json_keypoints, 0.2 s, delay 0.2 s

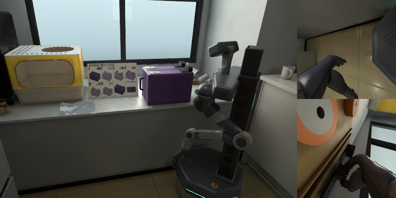R 692 -679 723, 54 -68 -49, 76 64 -7, 29, tips 15 24 124, 24 68 126, 6 67 125, -10 40 60, -21 39 55. L 127 305 428, -44 26 -86, -90 -4 44, 96, tips 15 12 123, 21 -106 124, 4 -106 125, -13 -107 122, -28 -104 102. Base. Camera -193 1353 1392, 46 -79 -41, -86 -52 3
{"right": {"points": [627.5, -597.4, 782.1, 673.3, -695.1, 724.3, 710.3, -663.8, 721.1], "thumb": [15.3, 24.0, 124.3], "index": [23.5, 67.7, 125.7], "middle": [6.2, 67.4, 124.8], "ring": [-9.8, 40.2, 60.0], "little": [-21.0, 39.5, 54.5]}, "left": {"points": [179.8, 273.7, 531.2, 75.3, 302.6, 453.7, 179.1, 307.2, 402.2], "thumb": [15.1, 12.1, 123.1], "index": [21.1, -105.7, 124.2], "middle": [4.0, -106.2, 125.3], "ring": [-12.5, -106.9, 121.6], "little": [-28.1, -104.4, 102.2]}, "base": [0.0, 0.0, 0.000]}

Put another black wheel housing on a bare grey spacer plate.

{"right": {"points": [627.7, -597.3, 807.1, 679.2, -690.2, 748.8, 704.8, -668.5, 746.6], "thumb": [17.0, 43.4, 119.2], "index": [22.1, 55.5, 122.6], "middle": [5.9, 59.5, 121.8], "ring": [-9.8, 41.2, 57.0], "little": [-21.1, 40.5, 52.5]}, "left": {"points": [179.6, 273.9, 531.2, 75.2, 302.8, 453.5, 179.2, 307.4, 402.2]}, "base": [-0.1, 0.0, 0.000]}
